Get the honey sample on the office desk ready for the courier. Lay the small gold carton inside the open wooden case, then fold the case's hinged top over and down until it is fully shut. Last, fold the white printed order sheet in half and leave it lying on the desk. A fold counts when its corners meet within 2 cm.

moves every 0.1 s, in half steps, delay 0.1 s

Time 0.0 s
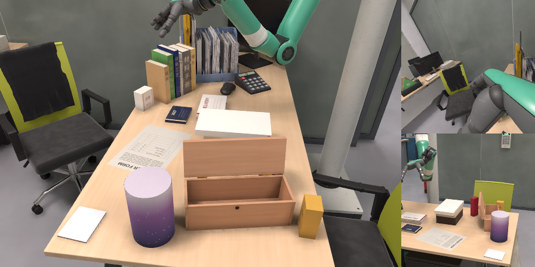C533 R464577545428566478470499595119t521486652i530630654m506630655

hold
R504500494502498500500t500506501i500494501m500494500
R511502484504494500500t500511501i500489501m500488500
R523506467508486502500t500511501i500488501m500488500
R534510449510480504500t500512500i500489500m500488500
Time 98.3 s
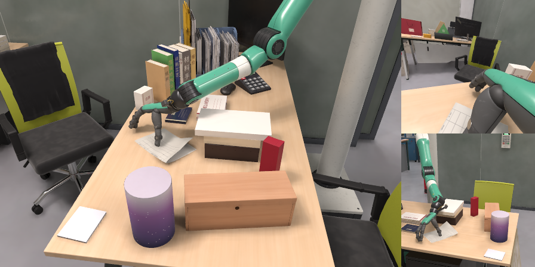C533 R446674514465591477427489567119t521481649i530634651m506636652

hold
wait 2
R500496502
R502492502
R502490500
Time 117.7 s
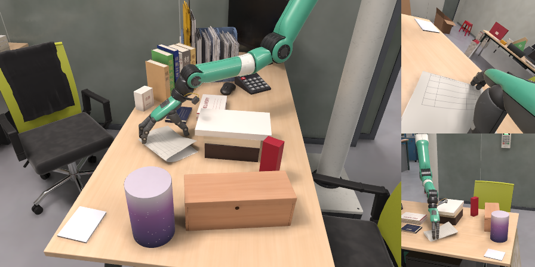C533 R467673509504600499403503477119t521473644i530642645m506642647

R504480504
R506474504500500502500
R508470506500500504500
R508470506500500506500
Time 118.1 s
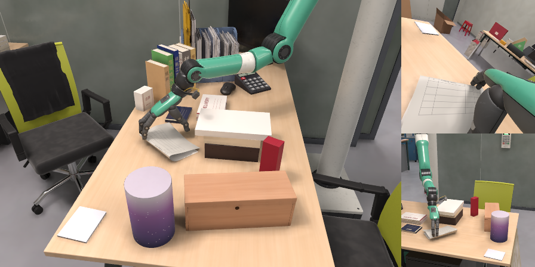C533 R468668510503600499403503477119t521473644i530642645m506643647

R506472504500500506500
R504486502
hold
R500500500500500500500
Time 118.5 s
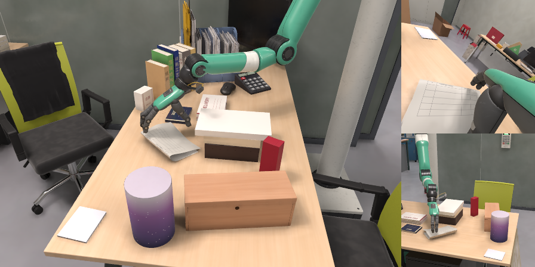C533 R469664511500600499403499477119t521473644i530642645m506643647

hold
hold
R500498498500508500500t500502501i500499501m500497502
R502498494500516500500t500504503i500496503m500495503
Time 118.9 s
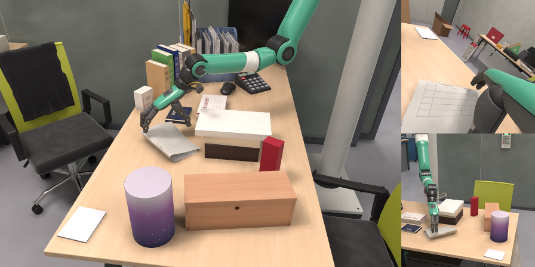C533 R469664511500600499402499478119t521474644i530642645m506643647

R504498488502522500500t500504503m500495503
R506496486502528500500t500503502i500495503m500495503
R505496484502532500500i500495503
R505496484502534500500t500504502
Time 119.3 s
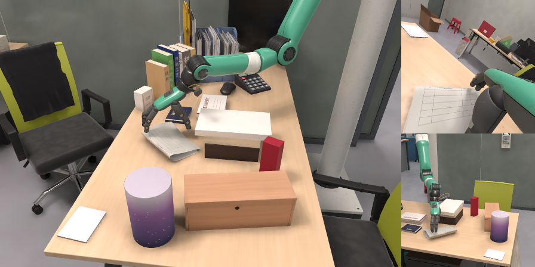C533 R470663508500600500400500497119t521478647i530637649m506637651

R505496484502534500500t500501500i499500500
R505496484502532500500t500508502i500496501m500497501
R505496484502532500500t501501500i500499500m500499500
R505500484502530500500t501506502i500496502m500498500
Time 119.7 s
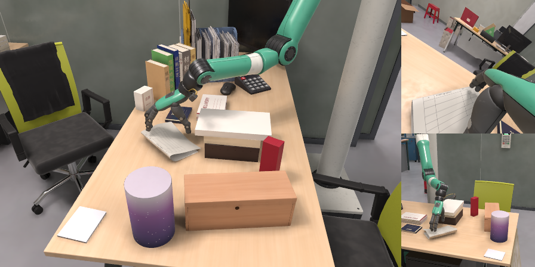C533 R471662505500600501402500522119t521483649i530634651m506634652

R500510486502520500500t500510503i500493503m500497501
R496524486t500512503i500492503m500496501
R492528488500496500500t500494499i500504499m500502500
R492530490500490500500m500504499
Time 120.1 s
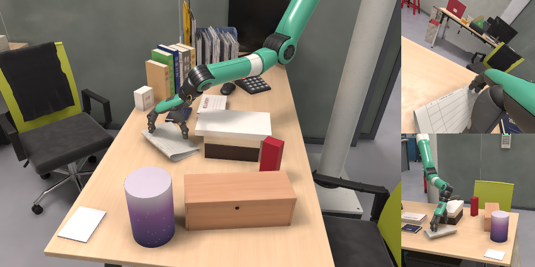C533 R471666502500600502406499533116t522493652i530627653m506631653

R490528492500488500500
R490526494500488500500i500502499
R492524496498490498500
R494522496498492498500
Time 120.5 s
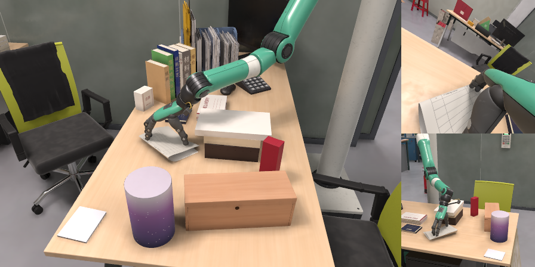C533 R469672500500600502403500525119t522481649i530634651m506635652

R496516496498494498500
R498512498
R498506500
hold
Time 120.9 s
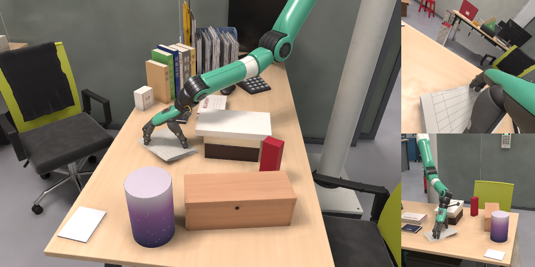C533 R468675500502600501402501522119t522481649i530635651m506635652

hold
hold
hold
hold
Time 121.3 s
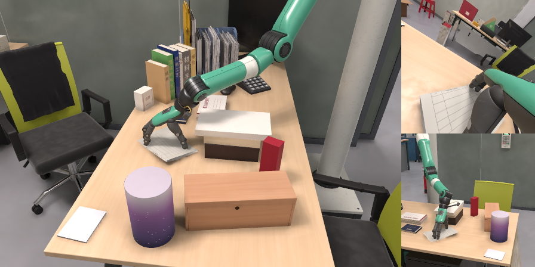C533 R468675500501600501402501522119t522481649i530635651m506635652

R502498500500500504500
R504494500502500508500
R504490500504502514500
R504486502507504520500
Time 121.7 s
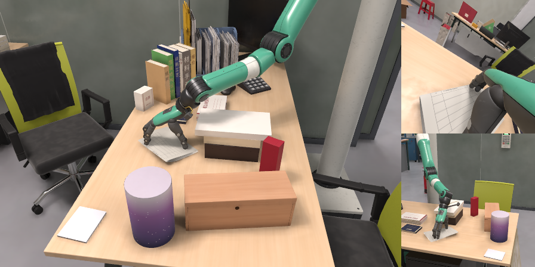C533 R468674500497600502402497522119t522481649i530635651m506635652

R508484504509504522500
R508482502509502524500
R506486504509502520500
R504490504506502514500
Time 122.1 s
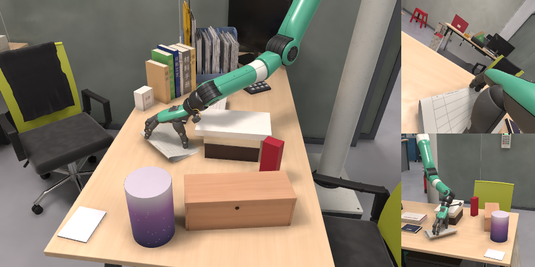C533 R469671501481598508405479523119t522481649i530635651m506635652

R502494502504502508500
R500498500
hold
hold
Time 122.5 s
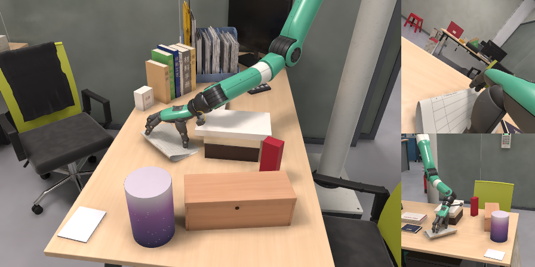C533 R469670501476596511406474524119t522481649i530635651m506635652

R500494500498500498500
R500488498498500494500
R500486500498500492500
R498484500496500492500
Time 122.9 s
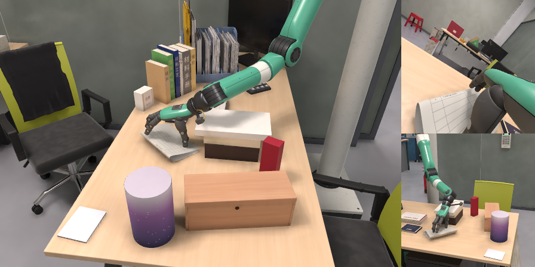C533 R470668501479597510406477524119t522481649i530635651m506635652

R498478500494500488500
R496474498493502484500
R492476494490510488500
R490482492486518494500
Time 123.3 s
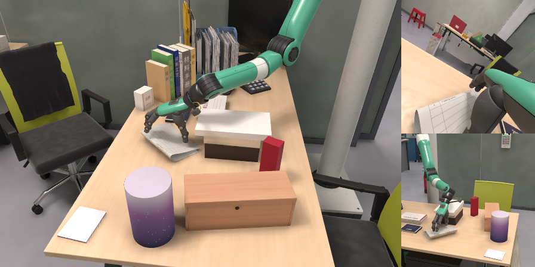C533 R469664500488599505405487527119t522481649i530635651m506635652

R488490492484524499500
R484494491484528503500
R486498490484528507500
R486496490484528507500
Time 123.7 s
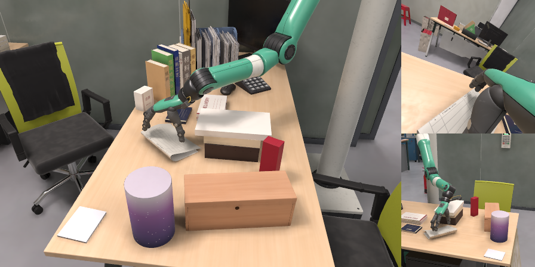C533 R466662498488599495411491546119t522481649i530635651m506635652

R488498490484528507500
R486496488484528507500
R488498490486528506500
R488496490486526506500
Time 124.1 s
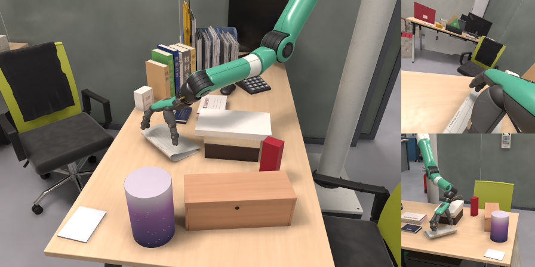C533 R463661495481597486424494565119t522481649i530635651m506635652

R490498492488522504500
R492498494490516502500
hold
hold
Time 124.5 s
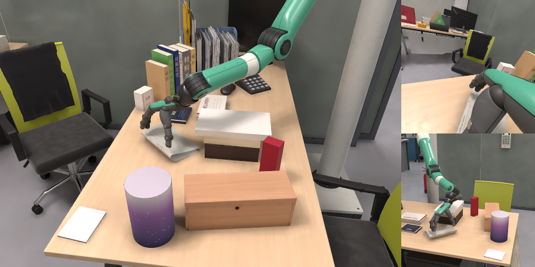C533 R461661493475595481434498575119t522481649i530635651m506635652

hold
Rt500495497i500505497m500505497
R502502502t500490494i500511493m500511493
R502502504t501485491i500517488m500511491
R504504506t500484488i500517486m500513489
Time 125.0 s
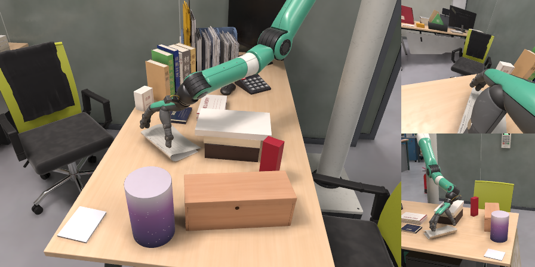C533 R461661494476595482434498575119t522474645i530642646m506643647

R506504506500498502500t497489490i500511490m500512490
R506506506t499495493
R506506506
R506506508502498500500
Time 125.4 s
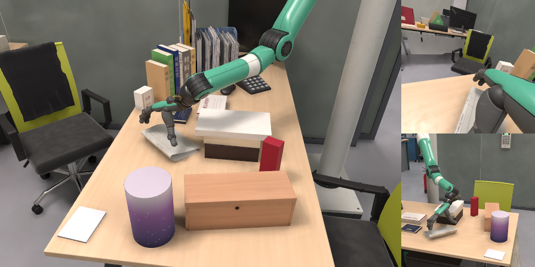C533 R462662495475595481434497575119t521460634i530656634m506656636

R508508510
R508508510
R506508510500498502500
R506510508
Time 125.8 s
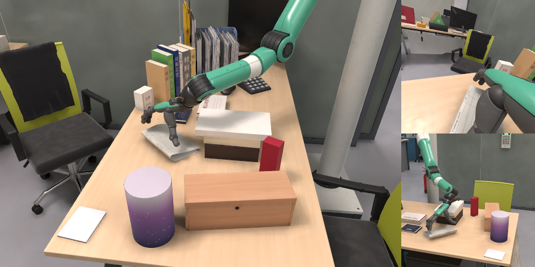C533 R464664497475595482433496574119t521460633i530656634m506656635

R508512508502498500500
R506512506
R504512506502500502500
R504512506
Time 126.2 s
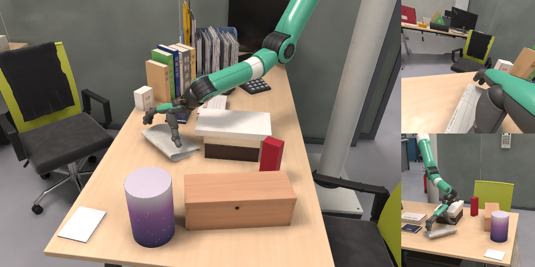C533 R465666499475595483432495573119t521460633i530656634m506656635

R502514502502500502500
R500514500
R500508500
hold
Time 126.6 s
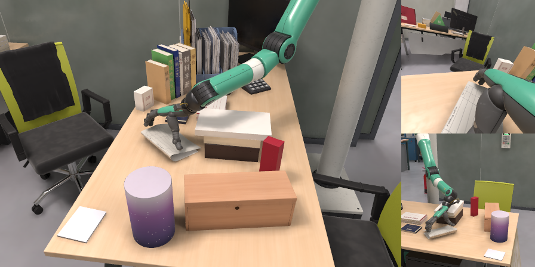C533 R465669499474595484432494573119t521460633i530656634m506656635

hold
R500504500
R500510500498500500500
R498512500498500498500
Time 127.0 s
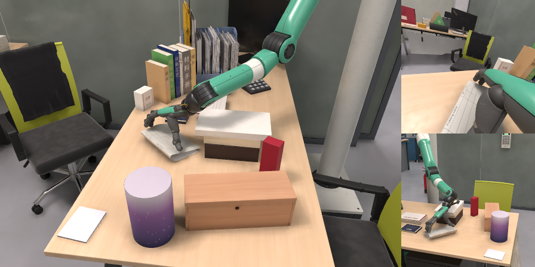C533 R465670499474595483432494573119t521460633i530656634m506656635

R496512498
R494510496498502500500
R496510496
R494510496500502498500
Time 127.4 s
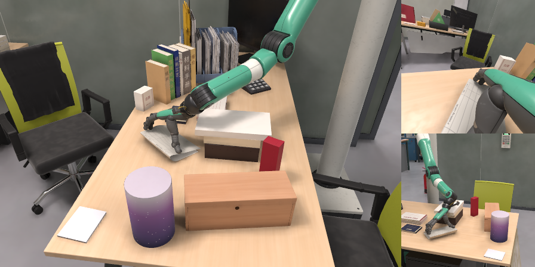C533 R464673499474595482433495574119t521460633i530656634m506656635

R492508494500502498500
R492508494498502500500
R496508496498502500500
R498504498
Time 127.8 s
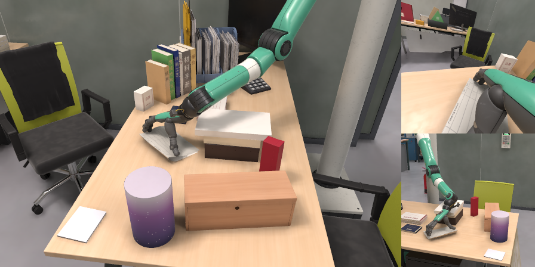C533 R463675498475595482434496575119t521460633i530656634m506656635

hold
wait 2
R500500500
R498502498
R496506496
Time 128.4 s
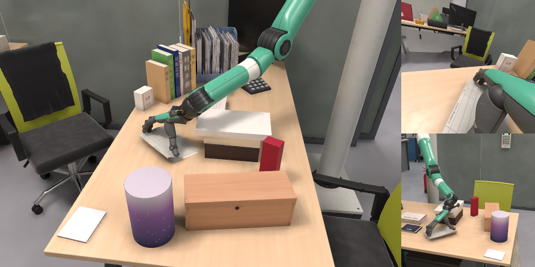C533 R463675497475595482434496575119t521460633i530656634m506656635

R494508496500502500500
R494506496
R494506494
R494508496500500498500
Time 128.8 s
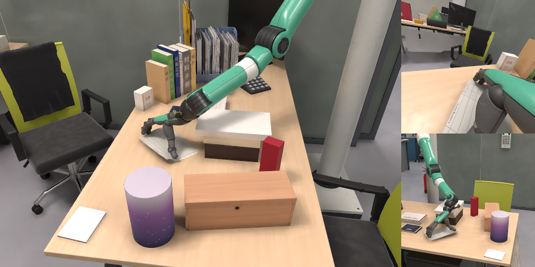C533 R462677496475595482434496575119t521460633i530656634m506656635

R494508494
R494508496
R496506496498500500500t500497497i500503497m500503497
R496504498
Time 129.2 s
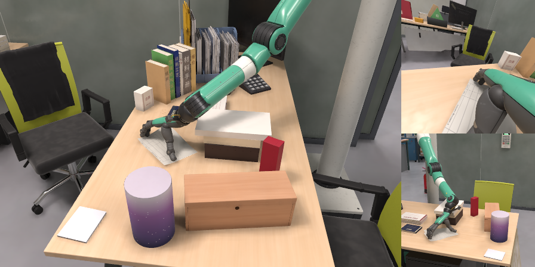C533 R460679495475595482434498575119t521459633i530656634m506657635

R498504500
R498504498
hold
hold
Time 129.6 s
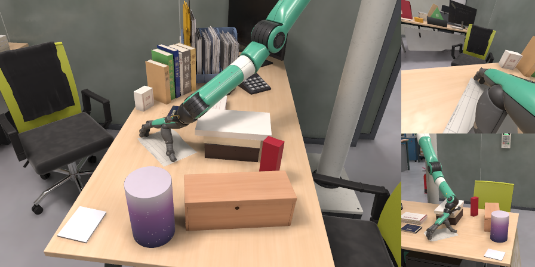C533 R460680495475595482435498576119t521458631i530659631m506660632

hold
R500498500
R500492500
R500490500
R500490500
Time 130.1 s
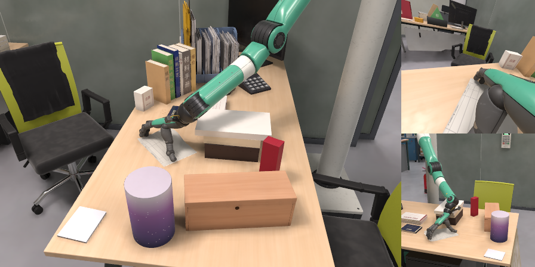C533 R460679495475595481435498576119t521458631i530659631m506660632

R500490500
R500490502
R500490500
R500490500
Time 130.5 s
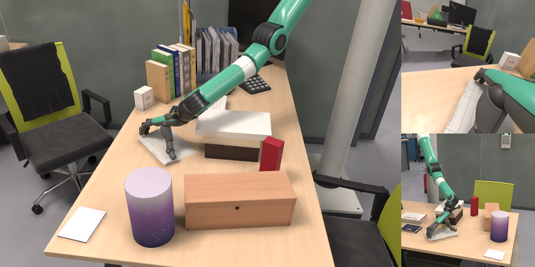C533 R460677495475595481435498576119t521458631i530659631m506660632

R500494500
hold
hold
hold
R500496500
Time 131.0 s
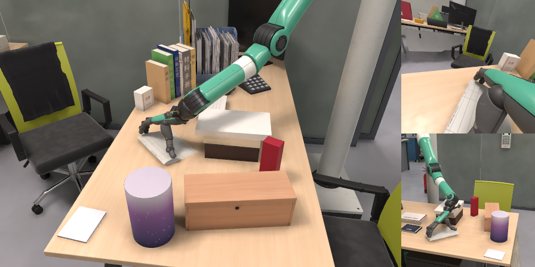C533 R460676495475595481435498576119t521458631i530659631m506660632

R500490500
R500490500
R500490500
R500490500
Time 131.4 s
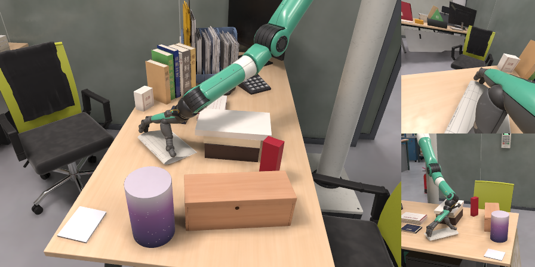C533 R460674495475595481435498576119t521458631i530659631m506660632

R500490500
R500490500
R500488500
R500488500
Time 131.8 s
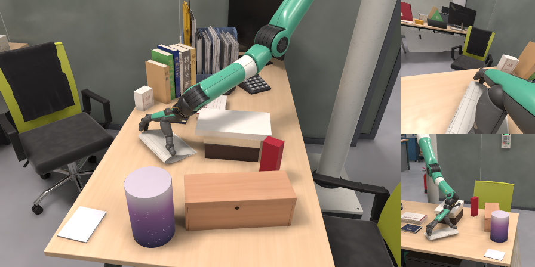C533 R460672495475595481435498576119t521458631i530659631m506660632

R500490500
R500490500
R500488500
R500480500
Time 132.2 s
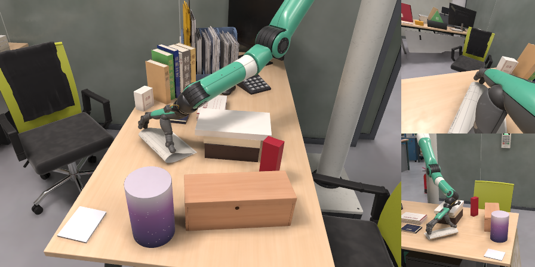C533 R460669495475595481435498576119t521458631i530659631m506660632

R500472500
R500468500
R500470500
R500482500
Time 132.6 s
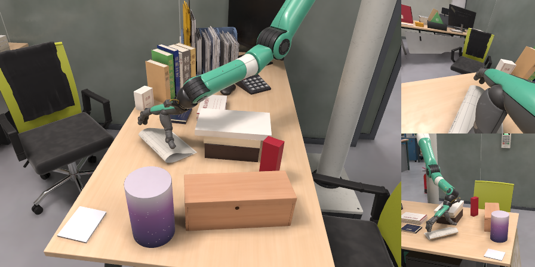C533 R460663495475595481435498576119t521458631i530659631m506660632

hold
hold
R502488500
R504472502
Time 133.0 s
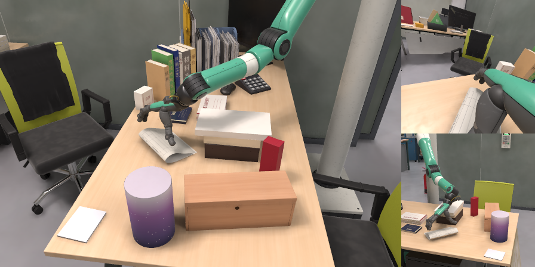C533 R460662495475595481435498576119t521458631i530659631m506660632

R508450502
R512432504
R520422509
R531422515
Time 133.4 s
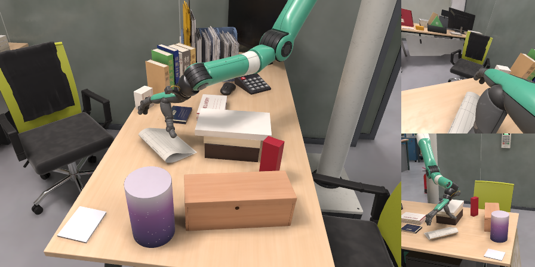C533 R462649496475595481435498576119t521458631i530659631m506659632

R541424521
R549428526
R551436526
R547444524
